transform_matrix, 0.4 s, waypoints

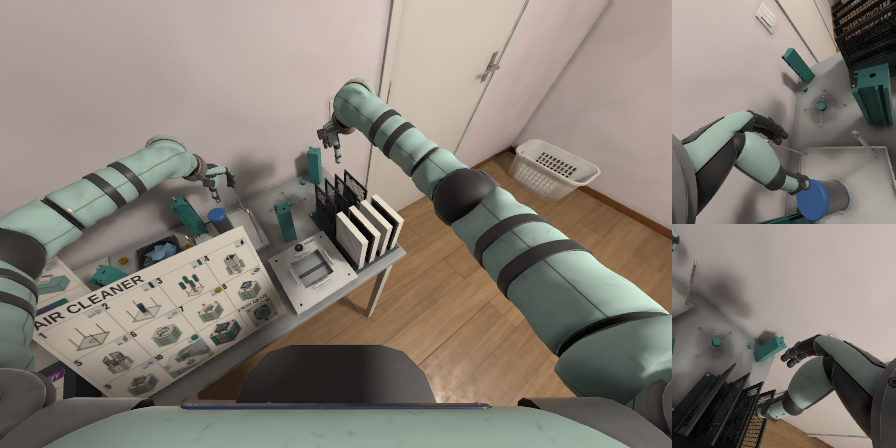R 647 12 304, 0 -1 -100, 92 40 0, 64, tips 13 1 104, 18 77 106, 4 78 105. L 572 331 219, -5 6 -100, -96 26 7, 56, tips 13 -5 105, 18 -74 105, 4 -74 105. Base. Head 0 52. Camera 78 2 707, 61 0 -79, 0 -100 0
right matrix: -0.397 0.918 -0.001 0.647 0.918 0.397 -0.006 0.012 -0.005 -0.004 -1.000 0.304; gripper: 0.064; thumb: 0.013 0.001 0.104; index: 0.018 0.077 0.106; middle: 0.004 0.078 0.105
left matrix: -0.260 -0.964 -0.055 0.572 -0.965 0.257 0.056 0.331 -0.040 0.067 -0.997 0.219; gripper: 0.056; thumb: 0.013 -0.005 0.105; index: 0.018 -0.074 0.105; middle: 0.004 -0.074 0.105
base: 0.000 0.000 0.000
head: -0.001 0.899

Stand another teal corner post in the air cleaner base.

right matrix: -0.397 0.918 -0.002 0.647 0.918 0.397 -0.005 0.012 -0.004 -0.004 -1.000 0.304; thumb: 0.013 0.001 0.105; index: 0.018 0.078 0.106
left matrix: -0.650 -0.760 -0.019 0.569 -0.760 0.649 0.032 0.253 -0.012 0.036 -0.999 0.219
head: -0.001 0.897
